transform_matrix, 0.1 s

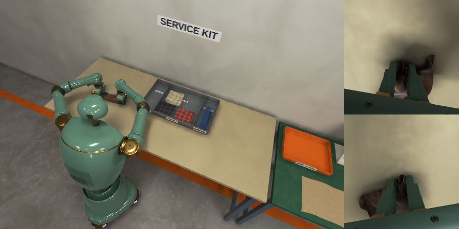R 574 80 14, 0 -1 -100, -100 -8 0, 17. L 563 288 14, 0 1 -100, 100 7 0, 17. Base. Camera -350 -621 1287, 60 17 -78, 36 -93 7
right matrix: 0.080 -0.997 -0.001 0.574 -0.997 -0.080 -0.007 0.080 0.007 0.002 -1.000 0.014; gripper: 0.017
left matrix: -0.075 0.997 0.004 0.563 0.997 0.075 0.008 0.288 0.008 0.005 -1.000 0.014; gripper: 0.017
base: 0.000 0.000 0.000

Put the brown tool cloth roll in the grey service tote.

right matrix: 0.080 -0.997 0.002 0.575 -0.997 -0.080 -0.014 0.080 0.015 -0.001 -1.000 0.015; gripper: 0.011
left matrix: -0.075 0.997 0.004 0.563 0.997 0.075 0.010 0.288 0.009 0.004 -1.000 0.014; gripper: 0.010
